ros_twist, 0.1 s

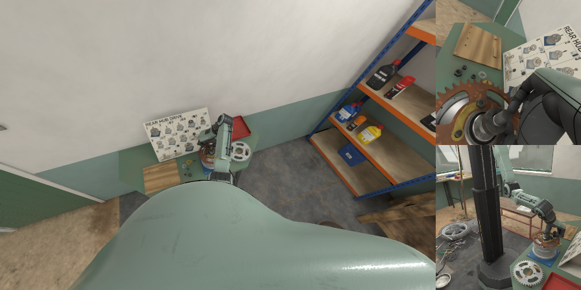R 623 -81 144, -3 -8 -100, 35 93 -8, 5, tips 23 39 129, 24 74 131, 8 53 89, -13 48 79. Base. Head -14 58. Camera 98 -17 992, 52 -13 -85, -24 -97 0

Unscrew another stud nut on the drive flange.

twist: {linear: {x: 0.004, y: 0.000, z: -0.004}, angular: {x: 0.00, y: 0.01, z: 0.07}}
gripper: {position: 0.001}
thumb: {thumb_x: -0.009, thumb_y: 0.039, thumb_z: 0.000}
index: {index_x: 0.000, index_y: -0.030, index_z: 0.000}
middle: {middle_x: 0.000, middle_y: 0.000, middle_z: 0.000}
ring: {ring_x: 0.000, ring_y: 0.000, ring_z: 0.000}
cmd_vel: {linear: {x: 0.000, y: 0.000}, angular: {z: 0.00}}
head: {pan: 0.00, tilt: 0.00}
